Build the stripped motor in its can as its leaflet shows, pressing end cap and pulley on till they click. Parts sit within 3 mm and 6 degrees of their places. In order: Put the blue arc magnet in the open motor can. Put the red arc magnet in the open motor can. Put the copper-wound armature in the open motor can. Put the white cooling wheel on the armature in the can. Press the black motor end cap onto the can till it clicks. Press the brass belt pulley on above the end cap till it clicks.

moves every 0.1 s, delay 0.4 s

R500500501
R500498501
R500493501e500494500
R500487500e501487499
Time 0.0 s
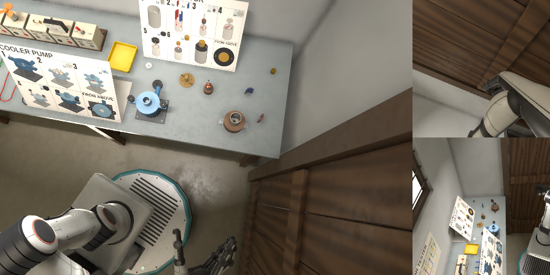C578 R502701218519483597598512483136t521485675i530648677m506649678r482650673l460647646e409645222

R500482500e501481499
R500478501e499479501
R500473501e497479504
R500475501e498479503
R500479500e500479500
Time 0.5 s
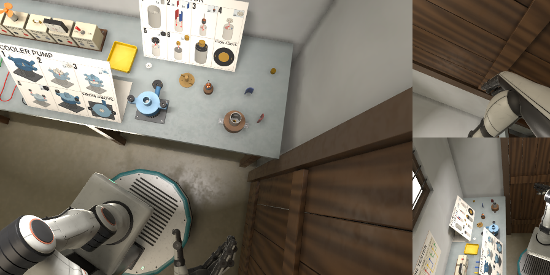C578 R502697218519482597598512483136t521485675i530648677m506649678r482650673l460647646e409640222

R500480500e501479499
R500480501e500479500
R500479501e500479500
R500479501e500479500
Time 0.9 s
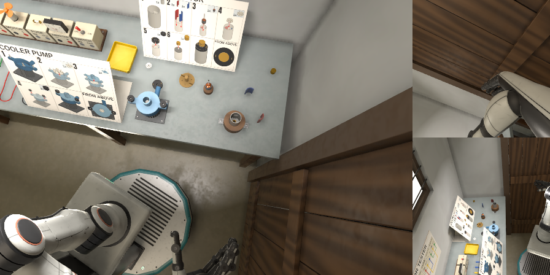C578 R502685218519483597598512483136t521485675i530648677m506649678r482650673l460647646e408631223

R500479500e500479500
R500480500e500479499
R500479501e500480500
R500479501e500480500
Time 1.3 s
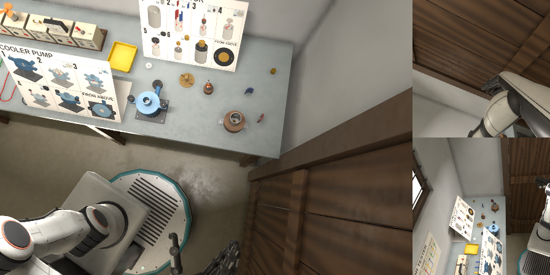C578 R502676218519483597598512483136t521485675i530648677m506649678r482650673l460647646e408622223

R500481501e501480499
R500481500e501480499
R500481500e501480499
R500485501e503480496
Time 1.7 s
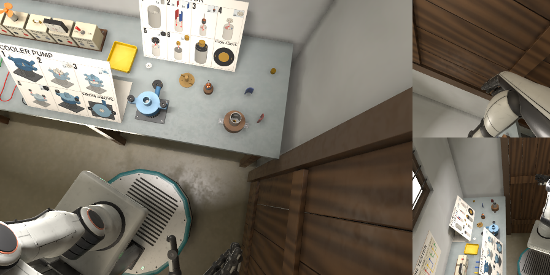C578 R502668218519482597598512483136t521485675i530648677m506649678r482650673l460647646e408613224

R500491501e503485496
hold
hold
hold
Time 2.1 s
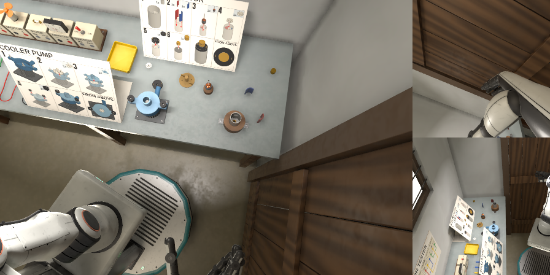C578 R502660218519483597598512483136t521485675i530648677m506649678r482650673l460647646e408604223

Ri499500500m500496500
Ri497500500m500472496r500482502l500495503
Ri494500500m501433475r500445491l503462510
Ri493500499m502423442r502415454l509421491
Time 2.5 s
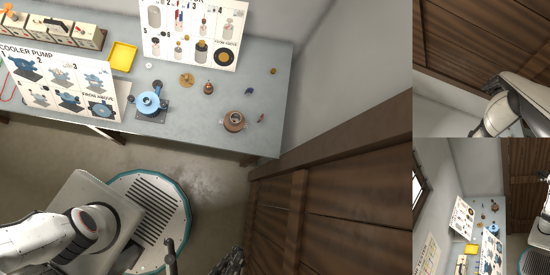C578 R502659218519482597598512483136t521485675i530648677m506649678r482650673l460647646e409603222

Rm503449437r504431429l510418449
Rm502482458r502471439l505453434
Rr501495472l500491456
Rm500500495r501500494l500504485
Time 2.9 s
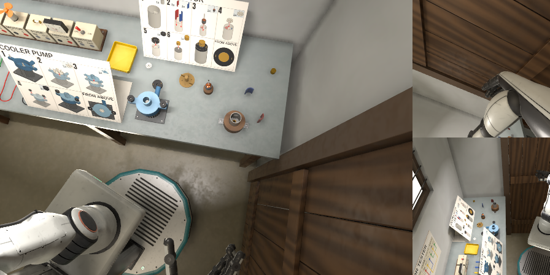C578 R502659218519482597598512483116t521484675i525648677m506595662r482607669l462620655e409603222

Rt500501500i500501500r501500494l501501493
R501501503498498501500t500506501i500495500
R503503507494495503500t500511501i500490500
R506504512489492506500t500515501i500488500
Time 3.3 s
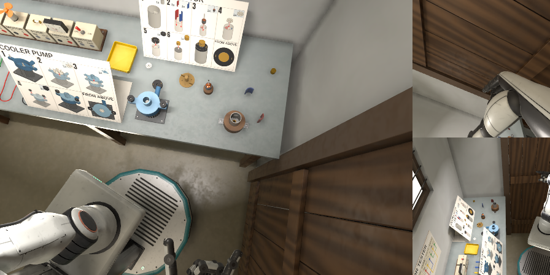C578 R502659218519483597598512483097t521484675i522643678m509562607r485557599l469555590e409603222

R508506516484489508500t500513501i500489500
R510507519480487508500t500512500i500488500
R511508521478486508500t500512500i500489500
R511508523477487507500t500510500i500489500
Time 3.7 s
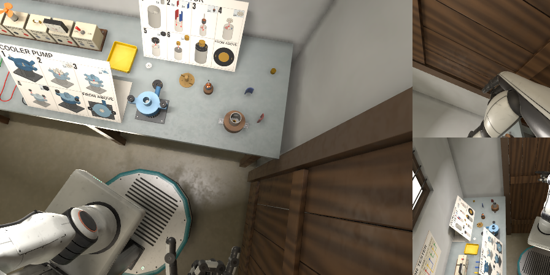C578 R503660220514489598598515487084t522493676i522635678m509562606r486557594l470555585e408603223

R511508524477487506500t499510500i499488500
R511509525476488505500t500510500i500488500
R511510526476489504500t500509500i500488500
R511510527475489502500t500510500i500488500
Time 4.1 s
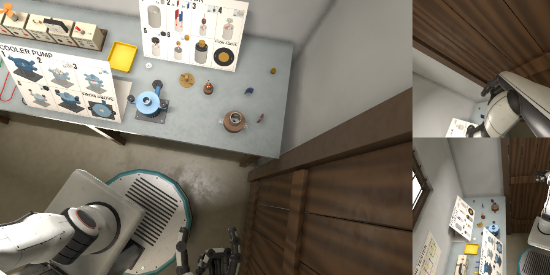C578 R507666230491523597597526503058t522511677i522618678m509562606r486557594l470555585e407603223

R511511529475489500500t500510500i500487500
R511512532475490498500t500510500i500487500
R511514534475490496500t500511500i500487500
R511515536475491493500t500511500i500493500
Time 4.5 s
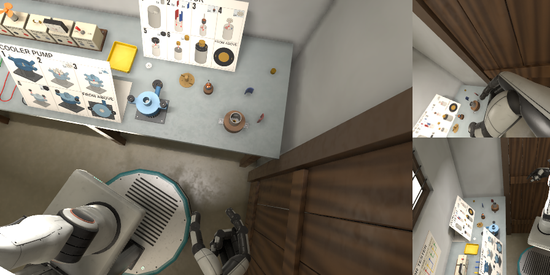C578 R510671239473549583593534510041t521522677i522605678m509562606r486557594l470555585e406603223

R511517538476491491500t500512500i500494500
R511517540477490488500t500512500
R511520542479490486500t500504498i501492498m500500499
R511522544481490483500t500501500i500499500m500499500
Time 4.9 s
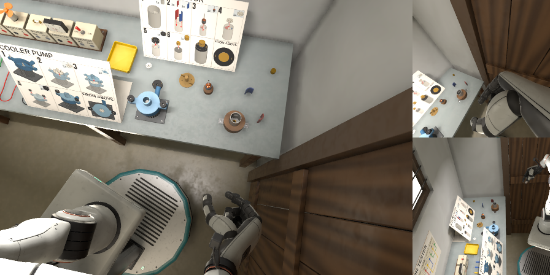C578 R515680253463579549593535512017t521537677i522588679m509562605r486557594l470555585e406603222

R510524545483489481500t500501500i500499500m500499500
R510525546486487480500t501509498i501494498m500500498r500500498l500501498
R510527546490486480500t500503500i500501500m500500499r500500499l500500499
R510528546494486481500m500500501r500500501l500500501
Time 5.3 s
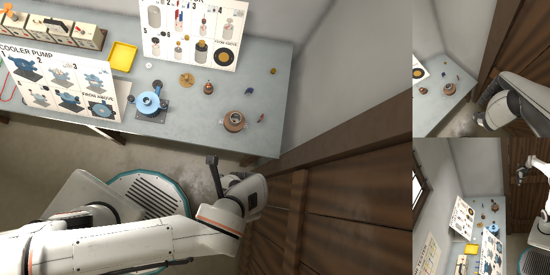C578 R521689269475596515596522517005t521545676i523581678m509562605r486557594l470555585e408603221

R510528544497485482500
R510529543499484484500m500500501
R510530542502484487500
R510528540505484491500
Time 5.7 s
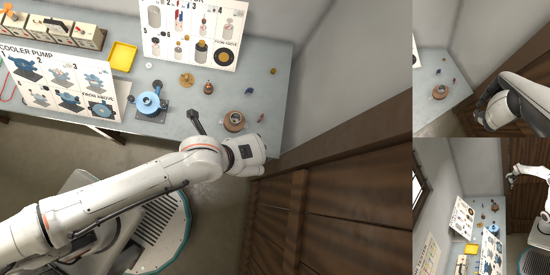C578 R526699285499600497595502532000t522550676i523580677m509562604r486557592l470555583e413603224

R511526535506484494500
R512523531506485496500
R510518525506488498500
R509514521506489500500
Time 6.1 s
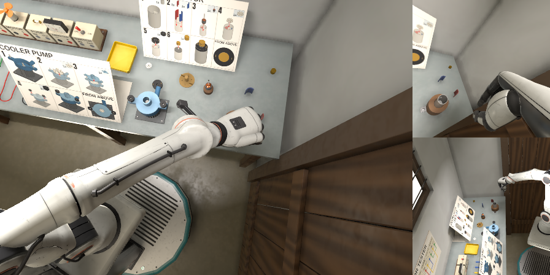C578 R532711305520598497583484553003t521548677i523583678m509562606r486557594l469555585e423604231

R509514519505489501500
R512518524505487503500
R516522533507483505500
R519526538506480506500
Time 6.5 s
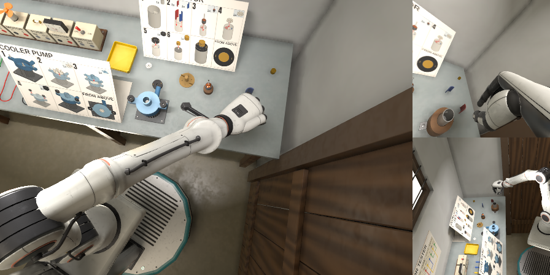C578 R537721321524597510568476569003t521548677i523583678m509562606r486557594l469555585e434608239

R519527539505479506500
R517526537503479506500
R516524535501480505500
R515522533499482503500
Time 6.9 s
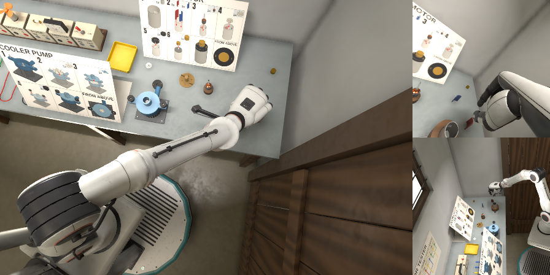C578 R543731336514597521551475582003t521548677i523583678m509562606r486557594l469555585e451617247

R513520530498483502500
R511518528497484500500
R510516526496486498500
R509515524495488497500
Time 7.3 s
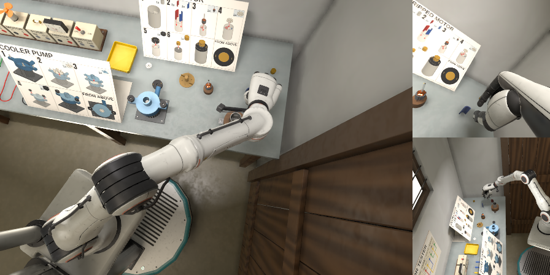C578 R549742352500598522525479595003t521548677i523583678m509562606r486557594l469555585e469637258

R507511519496491496500
R504508513497495496500
R502503506499498498500
hold
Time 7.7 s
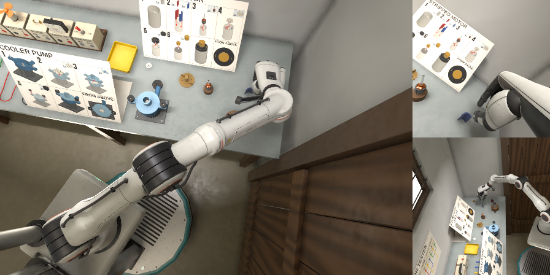C578 R553749364497599513503487599003t521548677i523583678m509562606r486557594l469555585e478659267

hold
hold
hold
hold
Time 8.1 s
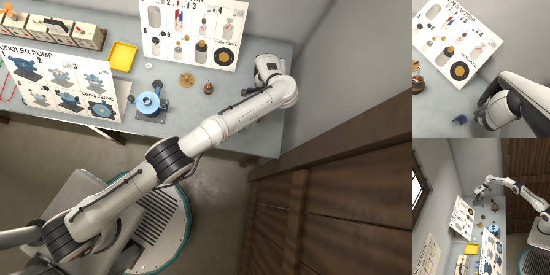C578 R554752368499600509497491599003t521548677i523583678m509562606r486557594l469555585e479667270

hold
R498498499
R498497499
hold
hold
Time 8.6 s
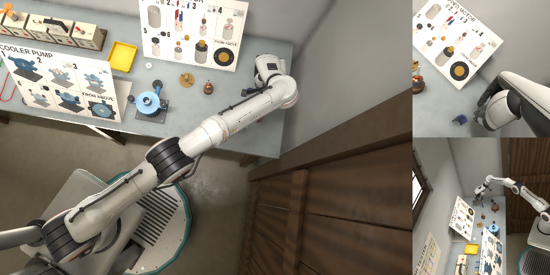C578 R555752368499599510497490599003t521548677i523583678m509562606r486557594l469555585e479666270

hold
R496502496
R492505492500501500500
R488509488501502499500
R486512486501503499500
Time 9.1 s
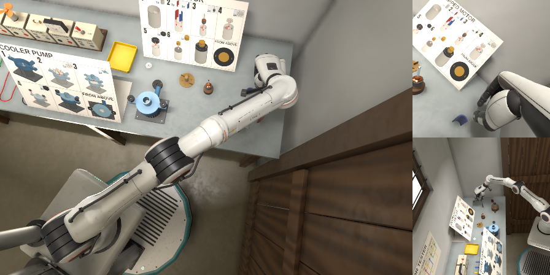C578 R554751368499599510497490599003t521548677i523583678m509562606r486557594l469555585e479666270

R490514489500502500500
R496514495
R499514499
R499512500
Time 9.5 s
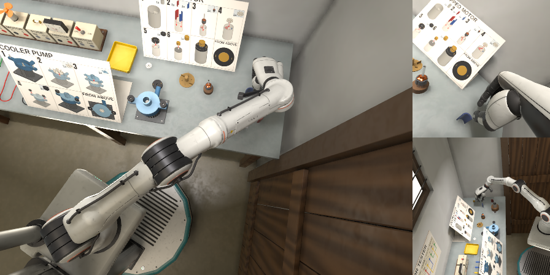C578 R550755363500599511500489599003t521548677i523583678m509562606r486557594l469555585e477657268

R499505500
hold
R499499499
hold
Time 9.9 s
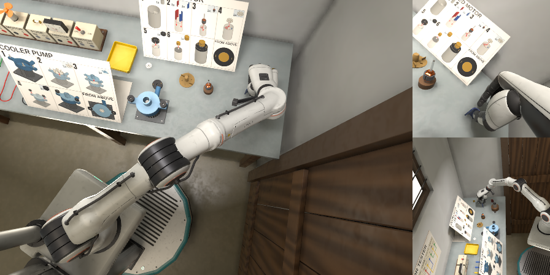C578 R549761362500599511500489599003t521548677i523583678m509562606r486557594l469555585e478659268

Rt500503500i500497500
Rt500505500i500495500
Rt500505500
Rt500505500i501495500
Rt500504500i501495500
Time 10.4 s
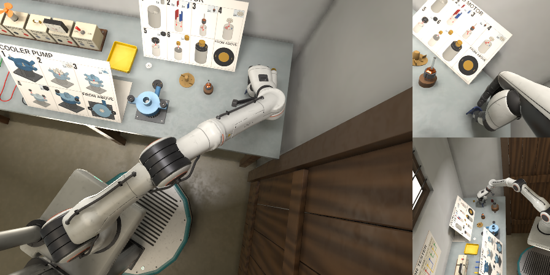C578 R549762362500599511500489599001t522550677i523582678m509562606r486557594l469555585e478659268

Rt500505500i501495500
Rt500506498i501493498m500500499r500500499l501500499
Rt502517493i503482492m500500496r499500496l501501497
Rt503528488i505471486m500499495l501501496
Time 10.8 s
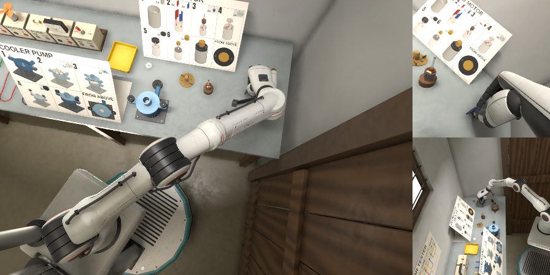C578 R549762362500599511500489599000t522555677i523578679m509562606r486557594l469555585e478659268

Rt504531486i506470485m500500495r500500496l501501496
Rm500500495r500500496l501501496
Rm500500495r500500496
Rm500500496r500501496l500501497
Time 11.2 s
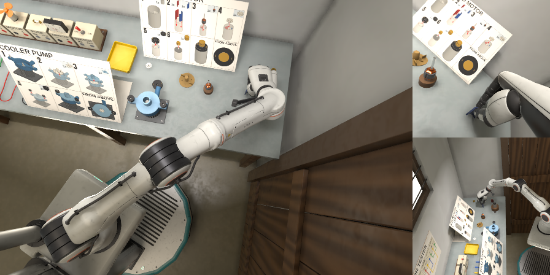C578 R549762362500599511500489599000t522556676i524575678m509561601r486557590l470556581e478659268

Rm500500496r500501496l500501497
Rm500500496r500501496l500501497
R499497499m500500496r500501496l500501497
R499489499m500501496l500501497
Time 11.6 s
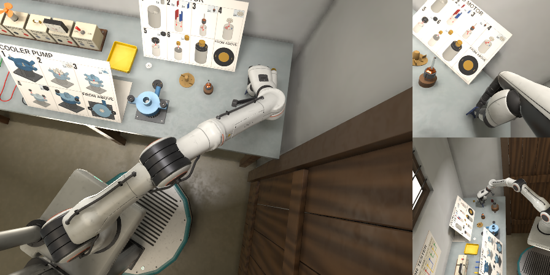C578 R549762362500599511500489599000t521557676i523575678m509561596r486557586l470557578e478659268

R497479496500502501500r499502498
R489471484500509507500m500502498r499502498
R481467472501516512500
R476467464503520514500
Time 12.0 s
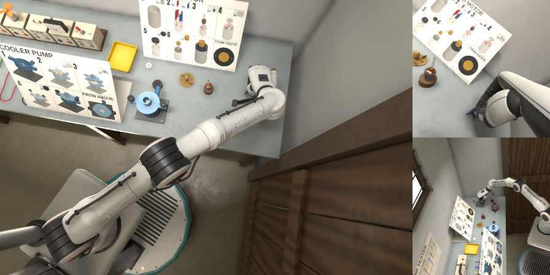C578 R549759362500599511501489599000t521557676i523575678m509562591r486559581l469559573e477658268

R473469461504522515500
R473474460504524514500
R474479461504525512500
R476485463505525510500
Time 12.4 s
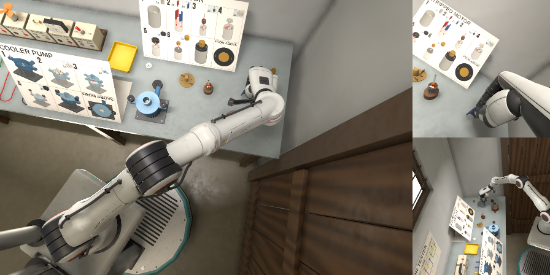C578 R542748352488598515523488597000t521557676i523575678m509564589r486560580l469559573e471640260

R478490466505525508500
R481495470504526507500
R485498474503526505500
R489499480501523503500
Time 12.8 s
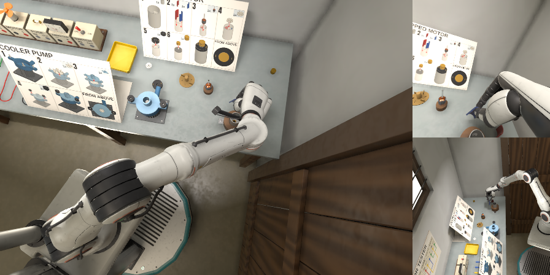C578 R531738336480593530559488580000t521557676i523575678m509564589r486560580l469559573e458622248

R493500485500520501500
R496501490499517500500
R498501493499514500500
R499501495498511500500
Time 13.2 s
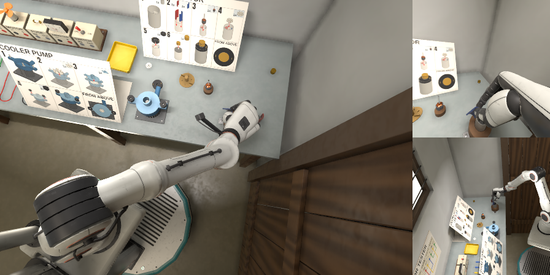C578 R526736325487590542585489551000t521557676i523575678m509564589r486560580l469559573e445612241

R500500496498510500500
R501499498498509499500
R501499499498507499500
R500500499498506500500
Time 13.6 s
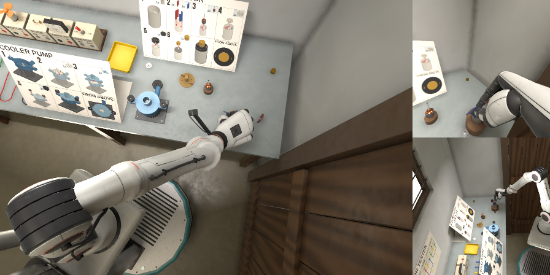C578 R526737322496590544594489531000t521557676i523575678m509564589r486560580l469559573e439610240

R500499499498506500500
R501498499498505499500
R502499499498505499500
R502500499498505499500
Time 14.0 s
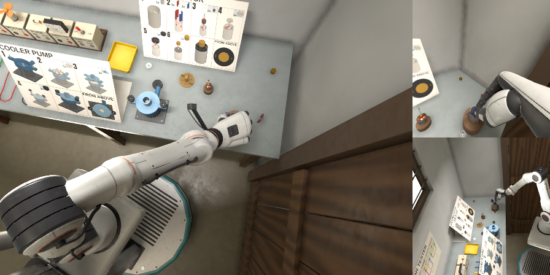C578 R526737321501591542598490519000t521557676i523575678m509564589r486560580l469559573e437609241

R501499499498505500500
R501499499498505500500
R502499499498505499500
R503499499497506499500
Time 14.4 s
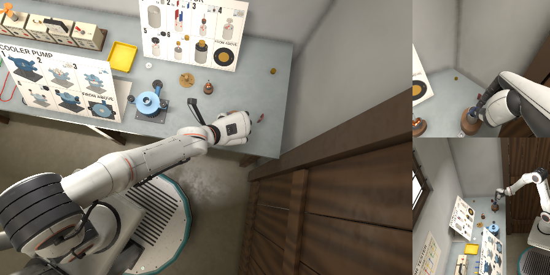C578 R527737321505592539599489512000t521557676i523575678m509564589r486560580l469559573e436609242

R503499500497507500500t506530488r500501499
R502500501496507500500
R503500501495508500500
R504499502494510500500
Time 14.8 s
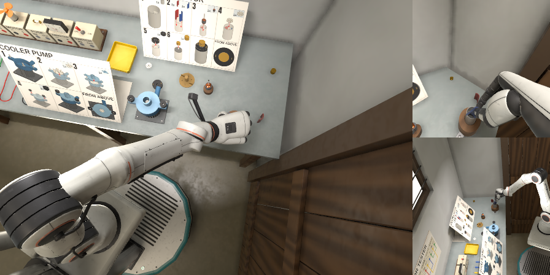C578 R529736321509593535599489504000t521557676i523575678m509564589r486560580l469559573e435609244

R506499502493511500500
R507498503491513501500
R509499504489515502500
R510499506487516503500
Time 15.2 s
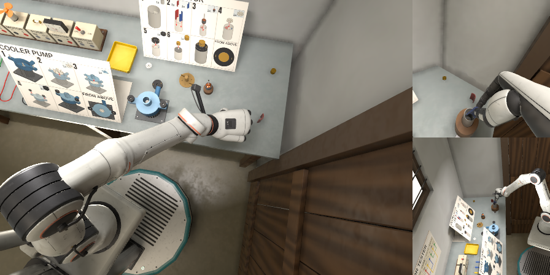C578 R530737321512595528599489493000t522557676i523575678m509564589r486561579l469559572e436611247

R511499506486516504500
R509499505488513504500
R507499503491509503500
R504499501496505501500
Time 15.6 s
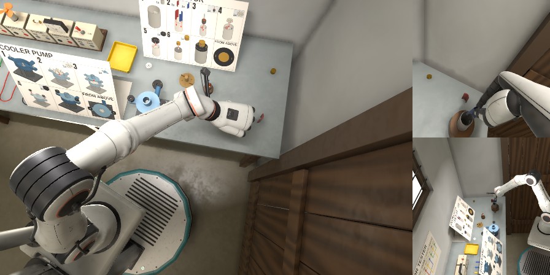C578 R534737322514598511596490473000t522557676i523575678m509564589r486561579l469559572e439615256

R501499500
hold
hold
hold
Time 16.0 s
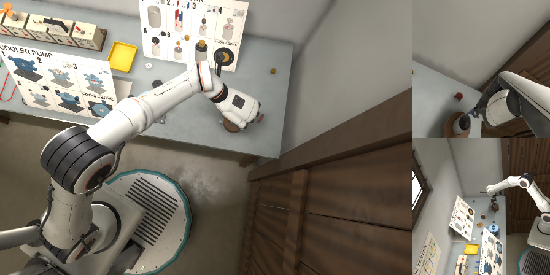C578 R537737323509599496591490460000t522557676i523575678m509564589r486561579l469559572e444622265

hold
hold
R500499499
hold
hold
R500499499
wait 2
R495501502500495498500
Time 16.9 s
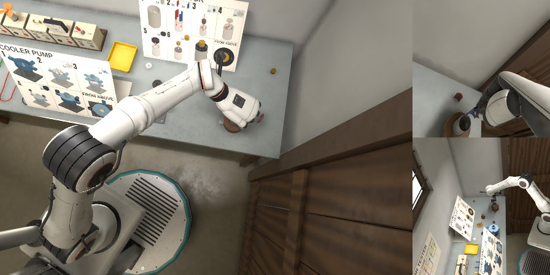C578 R537737323510599496591490461000t522557676i523575678m509564589r486561579l469559572e444622265

R491503505500491497500
R490505506499491496500
R491506505500492495500
R494504502
hold
R500499499500500500500
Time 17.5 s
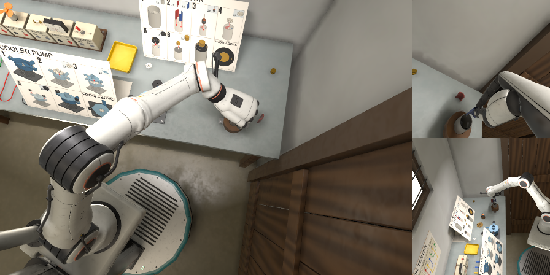C578 R535738325513599497594487469000t522557676i523575678m509564589r486561579l469559572e442621264

hold
hold
R500501499
R500503500500500499500
